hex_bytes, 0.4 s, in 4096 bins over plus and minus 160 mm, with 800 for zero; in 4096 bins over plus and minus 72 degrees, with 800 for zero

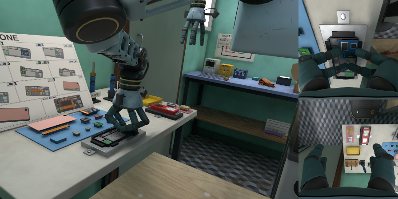R 185 -3 981, 0 100 0, -53 0 -85, 112, tips 19 -66 131, 19 66 131, -19 66 131, -19 -66 131. L -45 279 619, -3 100 -5, 85 0 -53, 24, tips 19 20 109, 19 -20 110, -19 -6 108, -19 6 108. Base. Camera 1119, 3 26 96, 99 -11 0

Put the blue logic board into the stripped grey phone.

8008008008008008000008008008008008008008008008008008008007FF7FE817800800800EA08008008008007F4803800800800800800800800800800
